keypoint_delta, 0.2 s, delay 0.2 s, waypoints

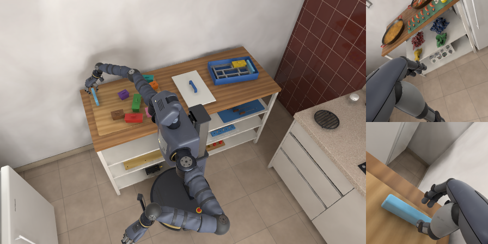R -683 1477 1424, 0 100 0, -91 0 -42, 33, tips 15 23 124, 24 71 125, 6 71 126, -10 40 66, -21 39 60. L -213 1330 336, 0 100 0, 85 0 53, 96, tips 15 12 123, 21 -106 124, 4 -106 125, -13 -107 122, -28 -104 102. Base. Camera 1572, 1 79 61, 100 -1 0

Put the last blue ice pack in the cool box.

R500521501504500502496500498t500500500i500500500m500500500l500500500 L500500500 B500500500
